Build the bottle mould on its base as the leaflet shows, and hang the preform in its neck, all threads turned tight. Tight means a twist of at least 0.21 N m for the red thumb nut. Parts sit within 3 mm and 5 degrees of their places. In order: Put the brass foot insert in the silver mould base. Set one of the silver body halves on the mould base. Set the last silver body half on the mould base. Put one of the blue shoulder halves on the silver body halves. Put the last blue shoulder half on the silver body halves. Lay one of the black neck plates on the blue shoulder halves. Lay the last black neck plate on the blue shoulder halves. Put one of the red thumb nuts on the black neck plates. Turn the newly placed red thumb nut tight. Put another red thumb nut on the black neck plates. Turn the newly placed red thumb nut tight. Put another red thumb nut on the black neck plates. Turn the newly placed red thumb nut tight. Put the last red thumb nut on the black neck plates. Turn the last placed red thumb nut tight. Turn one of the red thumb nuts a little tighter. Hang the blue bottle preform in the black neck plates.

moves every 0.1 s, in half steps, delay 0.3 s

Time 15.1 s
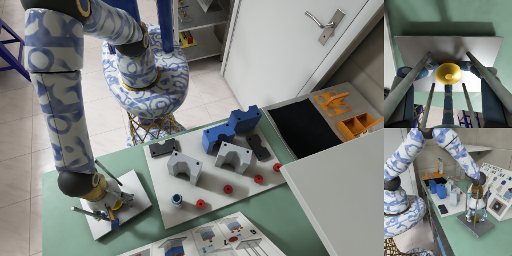C560 R445669281500600500400500494046t500471646i527516646m472517646e447548337

Rt500508498i489494497m512494497
Rt500499500i500500501m500500501
Rt500499500i501500500m499501500
Rt500499499i501501499m499501499
R500500500t500498499i501501499m499501499
Rt500495500i504502500m496502500
Rt500493500i504502500m495502500
Rt500495501m497501501
Ri502501500m499500500
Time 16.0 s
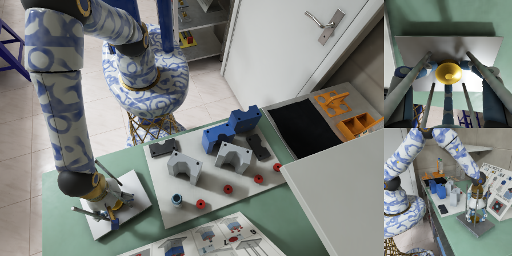C560 R445669281500600500400500494053t500467646i530518646m470519646e447548337

hold
hold
R500476500
R500450500
R500418500
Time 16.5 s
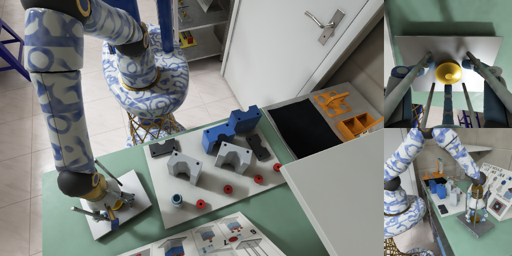C560 R445669281500600500400500494062t500461647i534520646m466520646e447548337

R500394500
R500378500
R500374500
R498374499
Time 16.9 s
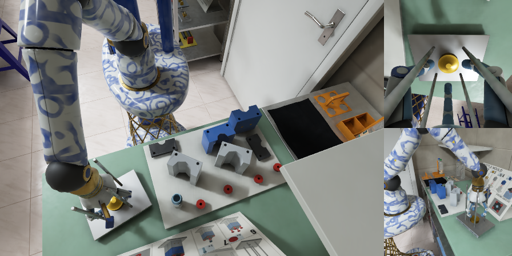C560 R445655281500600500400500494062t500461647i534520646m467520646e447543343

R500374500
R502372501498496499500
R505380502495486498500t500503500i498499500m502499500
R519414513485454500500t500505500i496498500m504497500
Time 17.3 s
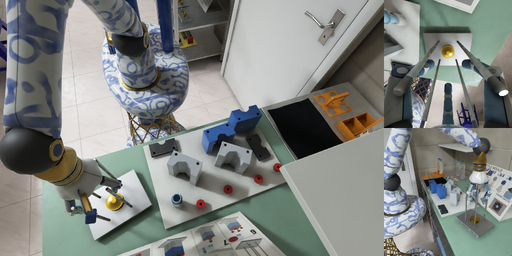C560 R445629281500600499400500494062t500461647i534520646m467520646e449535355

R534454522475424502500t500505500
R543480527475408507500t500505500i496498500m504498500
R544494528477404512500i496498500m503498500
R543504526480404515500t500504499i495497499m505497499
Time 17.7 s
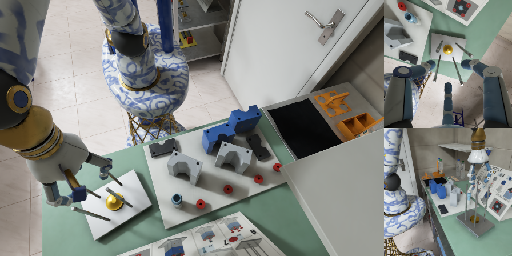C560 R447608282501600493403499478058t500464647i533519646m468519646e450530366

R543510526481404518500t500513496i484490495m516491495
R545514526484404521500t500502500i498498500m502499500
R545516526487406525500t500497501i503501501m497502501
R546516525488404527500
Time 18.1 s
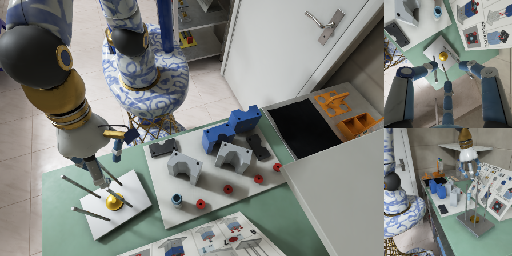C560 R457606288504597477440484421048t500469646i528517646m472516646e452525380

R546518525490404528500
R545522526492406527500m498501501
R545524526494406528500
R544524524495406531500
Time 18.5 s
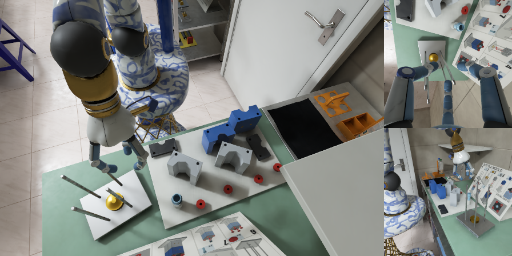C560 R468610294506595470520469407045t500469646i526515646m474515646e454524388

R546526525495406531500
R546528525498406530500
R544530524499406528500
R546532525499406528500
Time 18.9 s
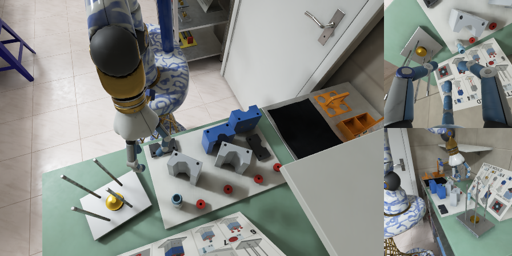C560 R478616299506595470581478446047t500469646i527516646m473516647e456524390

R545534526500404526500
R546536525500404524500
R546540525498404523500
R544544524499406522500
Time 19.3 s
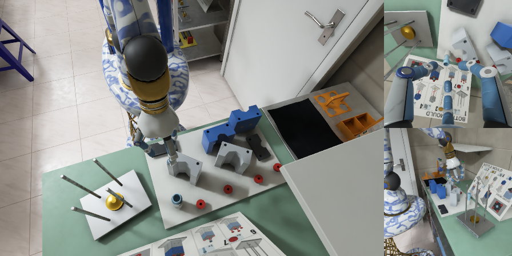C560 R488623305506596473599498514047t500469646i527516646m473516647e457524388

R541546522501412518500
R531546518501432512500
R521540511501456507500
R510524507501478503500
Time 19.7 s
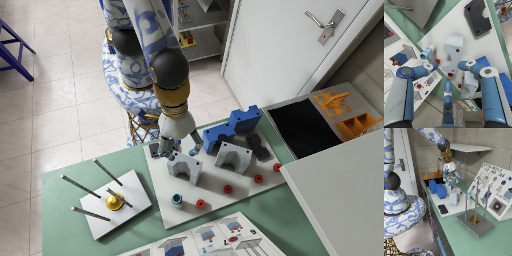C560 R497632310506597478564513575047t500469646i527516646m473516647e458525382

hold
hold
hold
hold
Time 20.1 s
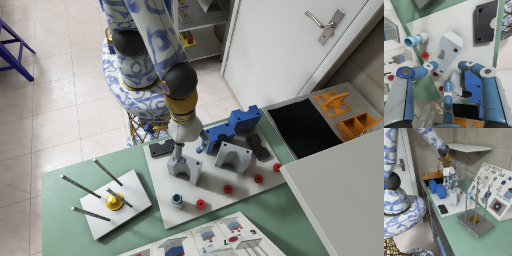C560 R501639312508598481540514591047t500469646i527516646m473516647e460527376

hold
R498500499
hold
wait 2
R502512496509500508500e499510467
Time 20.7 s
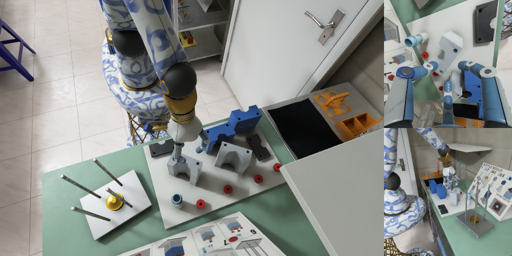C560 R501639312508598481540514591047t500469646i527516646m473516647e460527376

R502526495516500518500
R503534493515500515500
R503536497510500511500
R500538500
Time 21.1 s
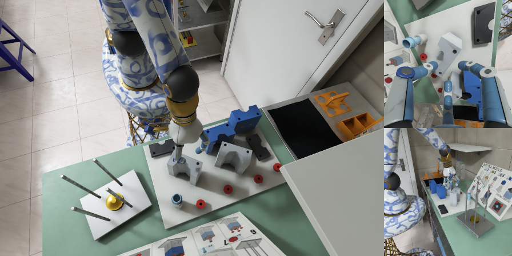C560 R501641312504599485539512591047t500469646i527516646m473516647e460527373

R498538499t500502500i498499500m503498500
R500534500500500500500t500505500i496498500m505497500
R501528503
R500516500t500505500i496498500m505497500
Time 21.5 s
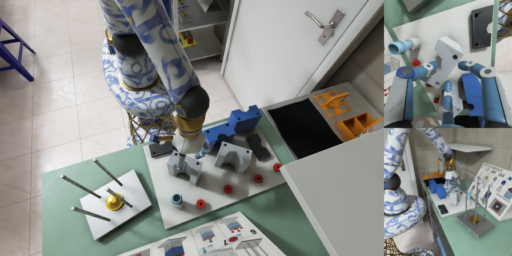C560 R501649311497600492539509592047t500469646i527516646m473516647e463532362

Rt500505500i497498500m505497500
Ri497498500m505497500
Rt500505500i497498500m505497499
Rt500499500i496498501m505497500
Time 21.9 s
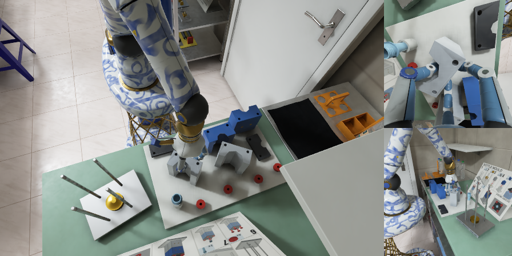C560 R501654311497600492539509592036t500475646i523513646m478513647e464534358

R499500502m505497500
Ri496498500
R500500500i495497499m506496499
Ri495497500m506496499
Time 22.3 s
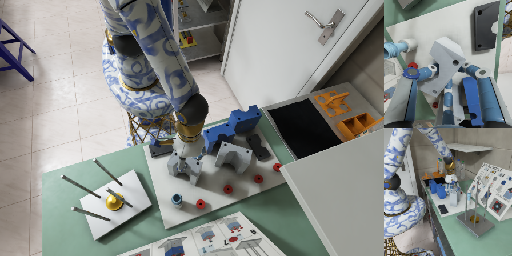C560 R501653311497600492539509592029t500476647i520512647m482511647e464534358

Ri495497500m506496499
Ri495497500m506495499
Ri494496499m506495499
Ri494496499m506494499
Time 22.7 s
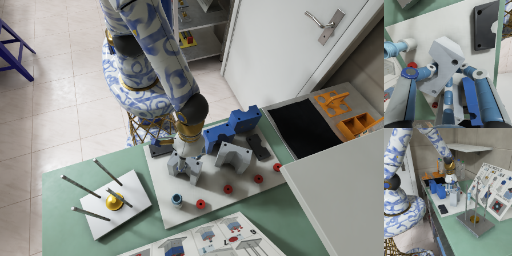C560 R501654311497600492539509592024t500475647i516510647m487509648e464534358

Ri494495499m507494499
Ri494495499m507493498
Ri494495499m506494498
Ri494495499
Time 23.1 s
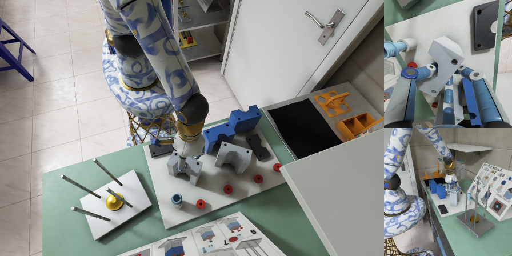C560 R501654312497600492539509592020t500474647i512509648m490508649e464534358

Rt500508497i491493494m511491493
Rt500520491i478485482m525483480
Rt500530484i467479468m535477466
Rt500533481i466478464m537476461
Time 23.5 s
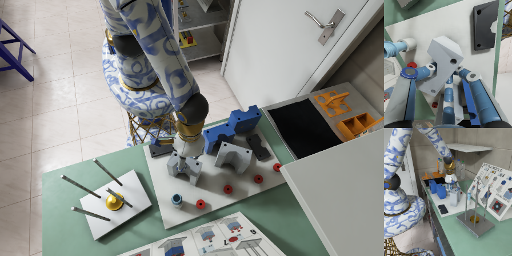C560 R501653312497600492539509592016t500473647i508507649m492507649e464534358

Rt500532482i467478466m536477462
R498494499
R498474499
R498446499
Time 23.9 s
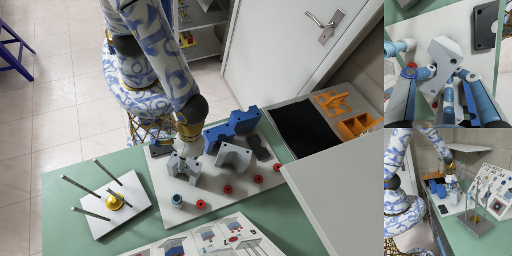C560 R501654311497600492539509592011t500475646i505506646m496506647e464534358

R496408498496504500500
R492374494494510499500
R482358486492520499500
R474358480490532498500
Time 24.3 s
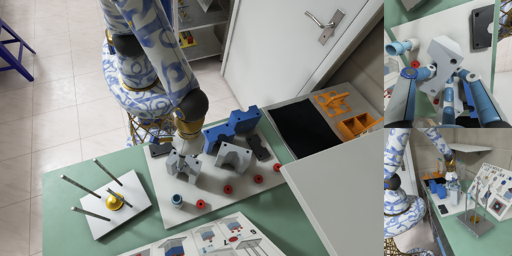C560 R501647311497600492539508592010t500475646i505506646m496506647e463532361

R463366471489546495500
R451372461488558493500
R440384452489572491500
R433396444491582492500
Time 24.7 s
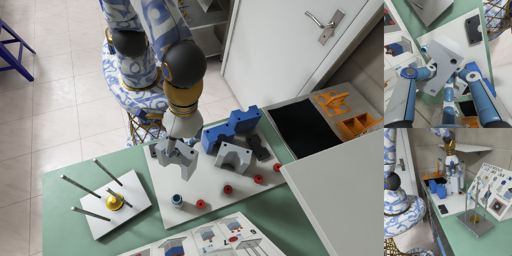C560 R497618308497599487556512582010t500475646i505506646m496506647e459526378

R431414443496584489500
R430426441499586488500
R430442441500588489500
R427454442504588491500
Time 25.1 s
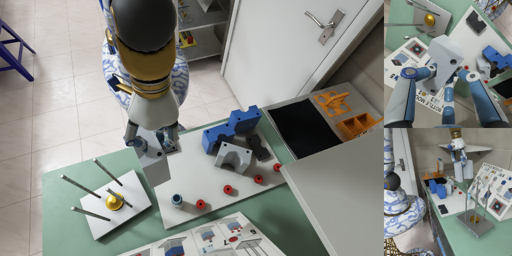C560 R486598299496598483588512547010t500475646i505506646m496505647e457525383

R427466442506586492500
R430476441510586493500i467479466
R432488442514586497500m535477463
R436500446518580499500
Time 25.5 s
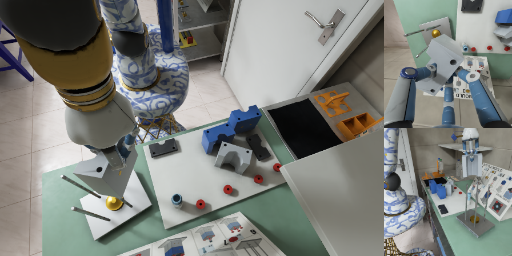C560 R468585285495599489597502475010t500475646i505505646m496505647e455527373

R450516459514562502500
R467526475512540503500
R487514490505518502500
R496500498501506503500
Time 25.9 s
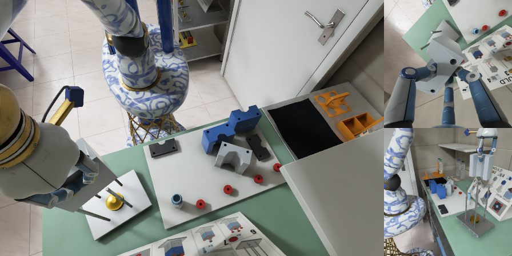C560 R456583274496600501570504428010t500475646i505505646m496505647e452536352

R500494504
hold
hold
hold
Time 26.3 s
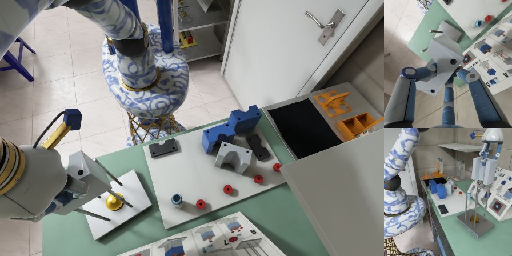C560 R451588270495600507554509417010t500475646i505506646m496505647e452541345

hold
R501494503502500501500
R500494504
hold
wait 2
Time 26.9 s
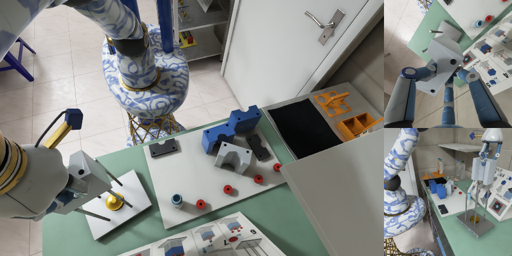C560 R452588271495600507555509417010t500475646i505506646m496505647e452541346

R501502503498500504500
R501508503496498505500
R500508504
R501504503501500503500
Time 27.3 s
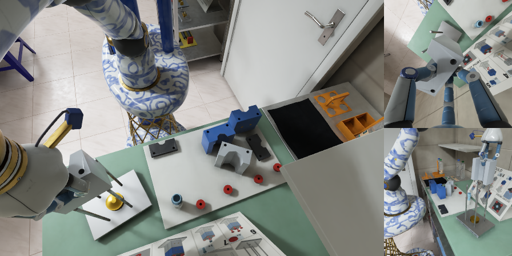C560 R452588271495600507555509417010t500475646i505506646m496505647e452541346

R501504503
R501504503
hold
R499494502
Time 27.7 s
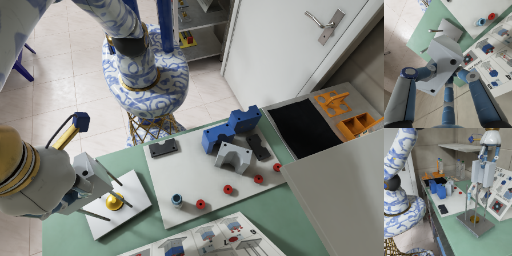C560 R452591271493600505555508417010t500475646i505506646m496505647e452539348

hold
hold
R499500502
R501508503
R501510503
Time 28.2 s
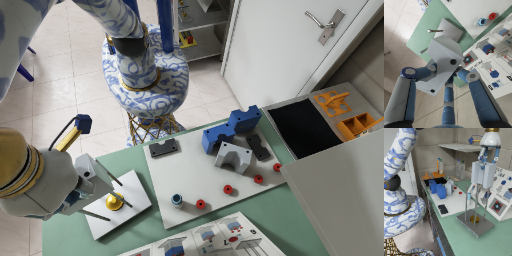C560 R452592271493600505555508417010t500475646i505506646m496505647e452539348

R499506502
R499502502
R502502501
hold
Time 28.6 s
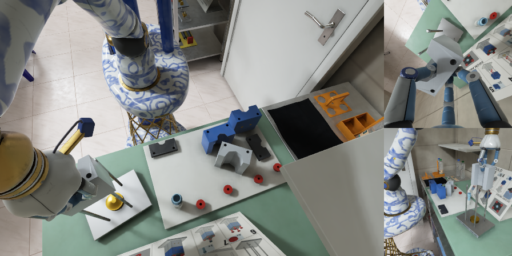C560 R452595271493600505555508417010t500475646i505506646m496505647e452539349

hold
hold
hold
R499516502t500531483i468479468m534477464
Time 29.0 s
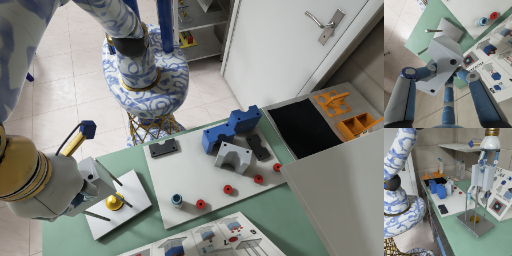C560 R452596271493600505555508417010t500475646i505506646m496505647e452539348

R499542502503500499500t500530484i469479469m533478466
R499564502505500498500i469480470
R500576500506500501500t500529484i470480470m533478467
R500584500511500505500t500529485i470480471m532478468
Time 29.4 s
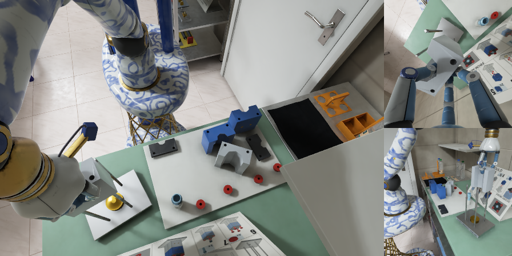C560 R452599271493600505555508417010t500475646i505506646m496505647e452539349

R503586499516500507500
R503586497523500512500t500529485
R503584497525500518500
R503574497519500513500i471481472
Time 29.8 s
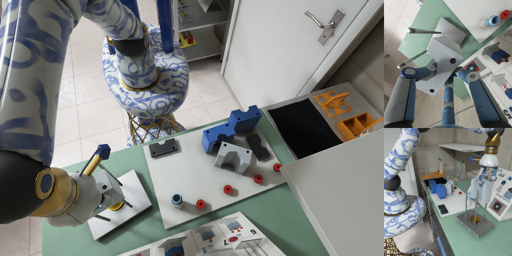C560 R452618271492599511555514418011t500475646i505506646m496505647e452542345

R503560499507500505500m532479469
R502544501493500497500
R502536501484500491500
R503528499488500493500
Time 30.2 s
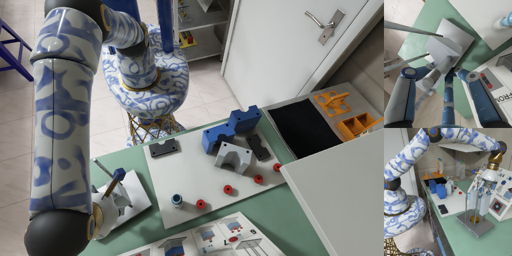C560 R452636270485596524553528420011t500472648i505505646m496505647e455552333

R503524497495500496500
R503522499
R503518499504500502500
R502516501508500506500
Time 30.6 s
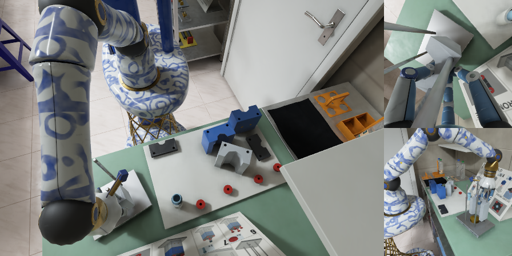C560 R452645270490598515554518418011t500473648i505504645m496504647e453551335

R502514501508500506500i471482473
R502506501507500505500
hold
hold
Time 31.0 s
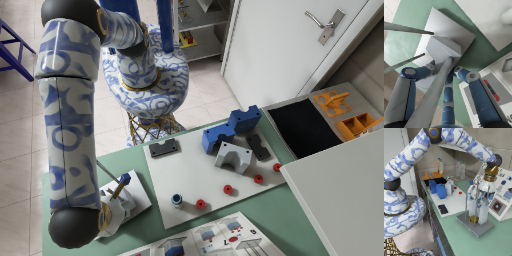C560 R452650270488598518554522419011t500473648i505504645m496504647e454554332

R499504502502500501500t500531484i471482474m531481470
R499502502t500523489i482488484m520487481
Rt500507496i504501497m496501496
Rt500496499i521511501m478511500
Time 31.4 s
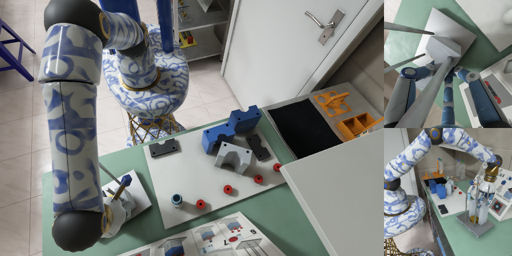C560 R452650270487597519554523419011t500472648i505504645m496504647e454555331

Rt500494499i523512502m476512501
R503498499t500493500i520510503m478511502
Rm489505501
Rt500499500m496502500
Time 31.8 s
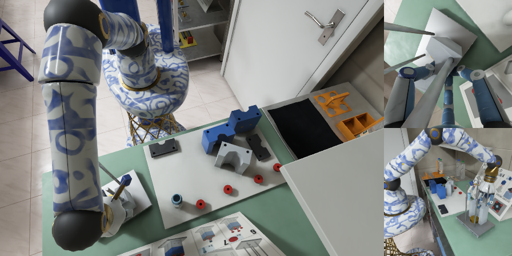C560 R452651270487597519554523419017t500472647i509506643m492506644e454555331

Rt500501500
hold
hold
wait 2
R499500497
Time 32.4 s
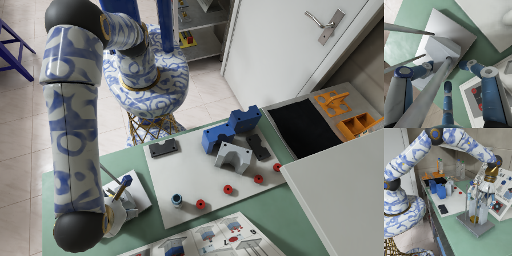C560 R452651270487597520554524419050t500467646i529516646m471517646e454555331

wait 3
R500476500
R500452500
R499426502
R500406500498500499500
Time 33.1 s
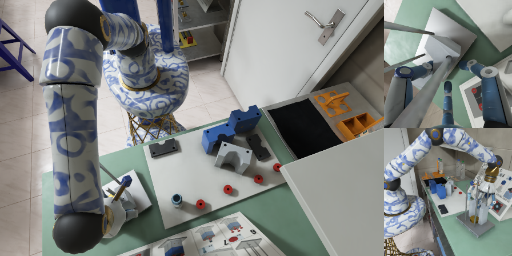C560 R452651270487597520554524419050t500467646i529516646m471517646e454555330

R500394500493500495500
R499392502487500490500
R498390504479500484500
R501392507473496482500t500503500i498499500m502499500
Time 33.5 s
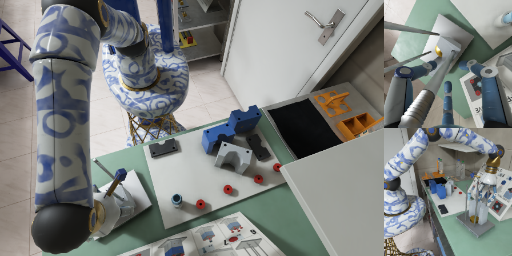C560 R452636270487597519554523419050t500467646i529516646m471517646e454550335

R525406522469480482500t500503499i496498499m504498499
R556426538463458484500t500512497i485492495m515491495
R583460554465438491500t500502500i498499500m502499500
R601494564466426498500t500509498i490494497m510494497
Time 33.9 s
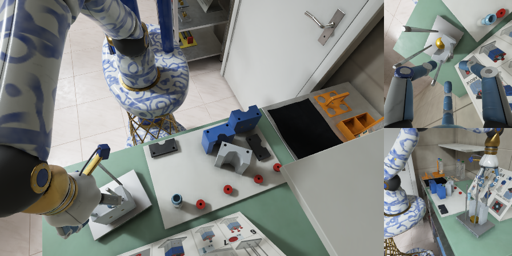C560 R452615270496600506556508417050t500467646i529516646m471517646e451539348

R609516565472422505500t500496502i505503503m495503503
R610526568477422512500
R608532567482424516500
R607536564485426520500
